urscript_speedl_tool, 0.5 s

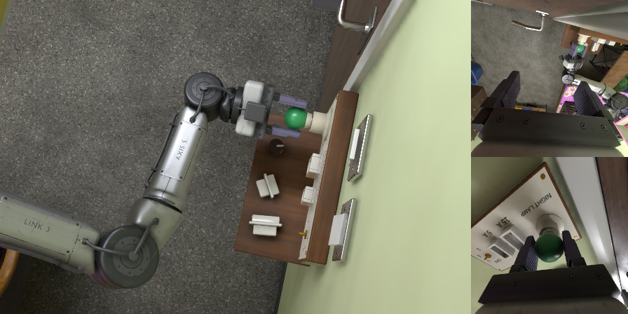R 101 1190 277, 98 1 -22, 21 -36 91, 44. L 128 881 421, 0 100 0, -21 0 -98, 94. Camera 1393, -1 99 17, 100 1 0

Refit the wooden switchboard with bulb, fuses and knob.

speedl(in_tool([0.000, 0.000, 0.001, 0.01, 0.01, 1.88]), a=5) # right
rq_move(145) # right
speedl(in_tool([0.000, 0.000, 0.000, 0.00, 0.00, 0.00]), a=5) # left
rq_move(0) # left
